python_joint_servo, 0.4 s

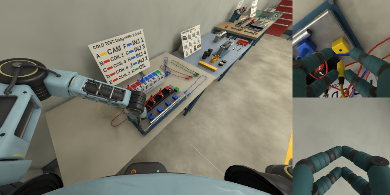R joints 42 71 -1 137 27 -10 105, 396 -172 1544, 51 60 61, -1 -71 70, 0, tips 19 -3 129, 19 6 130, -19 5 130, -19 -5 130. L joints 97 21 -113 118 73 -73 17, 387 33 954, 24 4 -97, -12 99 1, 23, tips 19 20 131, 19 -19 131, -19 -11 130, -19 12 130. Torso joints 769. Base. Head -2 52. Camera 128 -4 1462, 61 -2 -79, -4 -100 0
right.servo_j([0.733, 1.233, -0.014, 2.383, 0.468, -0.174, 1.838])
right.gripper.move(0.000)
right.move_thumb(0.019, -0.003, 0.129)
right.move_index(0.019, 0.006, 0.130)
right.move_middle(-0.019, 0.005, 0.130)
right.move_ring(-0.019, -0.005, 0.130)
left.servo_j([1.701, 0.365, -1.974, 2.056, 1.266, -1.272, 0.303])
left.gripper.move(0.023)
left.move_thumb(0.019, 0.020, 0.131)
left.move_index(0.019, -0.019, 0.131)
left.move_middle(-0.019, -0.011, 0.130)
left.move_ring(-0.019, 0.012, 0.130)
torso.move(0.769)
base.move(0.000, 0.000, 0.000)
head.move(-0.036, 0.909)

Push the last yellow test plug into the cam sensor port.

right.move_thumb(0.019, 0.022, 0.111)
right.move_index(0.019, -0.034, 0.097)
right.move_middle(-0.019, -0.034, 0.096)
right.move_ring(-0.019, 0.034, 0.096)
left.servo_j([1.645, 0.332, -2.037, 2.034, 1.149, -1.240, 0.327])
left.move_index(0.019, -0.020, 0.131)
left.move_middle(-0.019, 0.028, 0.100)
left.move_ring(-0.019, -0.028, 0.100)
head.move(-0.034, 0.909)
